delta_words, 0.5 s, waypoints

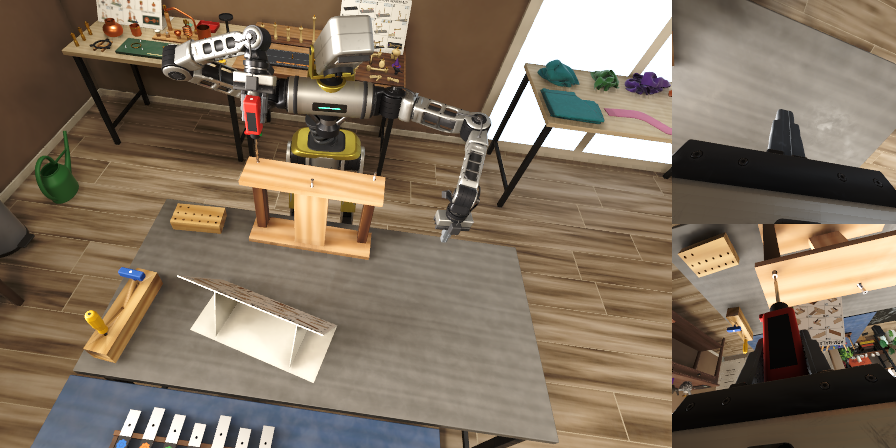R -188 679 923, -6 86 -51, 99 0 -10, 42. L 450 1010 770, 0 100 0, 100 0 -2, 0. Base. Camera 1921, 6 78 62, 100 -8 0

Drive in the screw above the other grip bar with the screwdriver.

R left 1 down 9 near 2 tipaway 1 cw 1 close 10 L right 0 B500500500
